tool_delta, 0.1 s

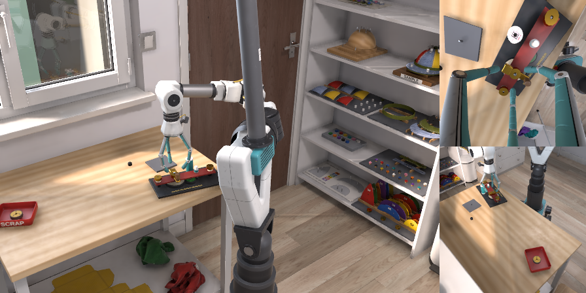R -172 987 1619, 0 100 -1, 40 -1 -92, 64, tips 0 -41 200, 32 19 199, -32 19 200. Base. Camera 1854, 0 49 87, 100 -1 0

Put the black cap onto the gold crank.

R499500500500500500498t500503500i501500500m500500500 B500500500
